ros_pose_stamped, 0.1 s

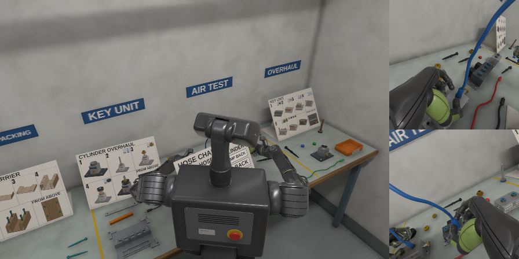R 682 -81 140, 1 87 -50, 100 1 4, 0, tips 17 37 106, 18 59 107, 6 46 63, -10 43 56, -22 42 51. L 628 126 64, 9 -75 -65, -100 -8 -3, 11, tips 19 -29 107, 18 -65 108, 6 -44 65, -10 -42 58, -21 -41 52. Base. Camera -561 -33 1055, 84 15 -52, 15 -99 -5
right_pose: {position: {x: 0.6819, y: -0.0811, z: 0.1403}, orientation: {x: -0.601, y: -0.623, z: -0.366, w: 0.343}}
right_gripper: {position: 0.0003}
right_thumb: {thumb_x: 0.0174, thumb_y: 0.0372, thumb_z: 0.1063}
right_index: {index_x: 0.0184, index_y: 0.0594, index_z: 0.1068}
right_middle: {middle_x: 0.0063, middle_y: 0.0456, middle_z: 0.0627}
right_ring: {ring_x: -0.0103, ring_y: 0.0435, ring_z: 0.0561}
right_little: {little_x: -0.0219, little_y: 0.0419, little_z: 0.0505}
left_pose: {position: {x: 0.6277, y: 0.1258, z: 0.0642}, orientation: {x: 0.665, y: -0.621, z: 0.316, w: 0.269}}
left_gripper: {position: 0.0108}
left_thumb: {thumb_x: 0.0185, thumb_y: -0.0287, thumb_z: 0.1069}
left_index: {index_x: 0.0185, index_y: -0.0649, index_z: 0.1077}
left_middle: {middle_x: 0.0063, middle_y: -0.0442, middle_z: 0.0652}
left_ring: {ring_x: -0.0100, ring_y: -0.0418, ring_z: 0.0575}
left_little: {little_x: -0.0215, little_y: -0.0409, little_z: 0.0519}
base: {forward: 0.0000, left: 0.0000, turn_left: 0.000}

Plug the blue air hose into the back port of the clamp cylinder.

right_pose: {position: {x: 0.6820, y: -0.0809, z: 0.1397}, orientation: {x: -0.598, y: -0.625, z: -0.364, w: 0.344}}
right_gripper: {position: 0.0000}
right_thumb: {thumb_x: 0.0186, thumb_y: 0.0468, thumb_z: 0.1022}
right_index: {index_x: 0.0203, index_y: 0.0494, index_z: 0.1017}
right_middle: {middle_x: 0.0063, middle_y: 0.0457, middle_z: 0.0619}
right_ring: {ring_x: -0.0106, ring_y: 0.0436, ring_z: 0.0557}
right_little: {little_x: -0.0215, little_y: 0.0419, little_z: 0.0505}
left_pose: {position: {x: 0.6215, y: 0.1533, z: 0.0807}, orientation: {x: 0.666, y: -0.627, z: 0.307, w: 0.264}}
left_gripper: {position: 0.0128}
left_thumb: {thumb_x: 0.0185, thumb_y: -0.0281, thumb_z: 0.1071}
left_index: {index_x: 0.0179, index_y: -0.0668, index_z: 0.1078}
left_middle: {middle_x: 0.0063, middle_y: -0.0443, middle_z: 0.0711}
left_ring: {ring_x: -0.0101, ring_y: -0.0405, ring_z: 0.0626}
left_little: {little_x: -0.0211, little_y: -0.0396, little_z: 0.0569}
base: {forward: 0.0001, left: 0.0001, turn_left: -0.001}
